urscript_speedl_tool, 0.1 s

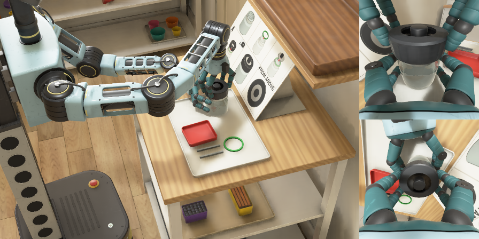R 76 1114 1316, 0 100 0, 79 0 62, 64, tips 19 -40 130, 19 40 131, -19 40 131, -19 -39 131. L 71 1174 1319, 70 21 -68, -69 0 -72, 66, tips 19 40 130, 19 -42 132, -19 -45 131, -19 43 132. Camera 1222, -3 69 72, 100 5 0

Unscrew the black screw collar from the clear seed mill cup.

speedl(in_tool([0.004, 0.000, -0.002, 0.00, 0.00, 0.00]), a=5) # right
rq_move(143) # right
set_thumb([0.000, 0.000, 0.000]) # right
set_index([0.000, 0.000, 0.000]) # right
set_middle([0.000, 0.000, 0.000]) # right
set_ring([0.000, 0.000, 0.000]) # right
speedl(in_tool([0.000, 0.000, 0.000, 0.00, 0.00, 0.00]), a=5) # left
rq_move(138) # left
set_thumb([0.000, 0.000, 0.000]) # left
set_index([0.000, 0.000, 0.000]) # left
set_middle([0.000, 0.000, 0.000]) # left
set_ring([0.000, 0.000, 0.000]) # left
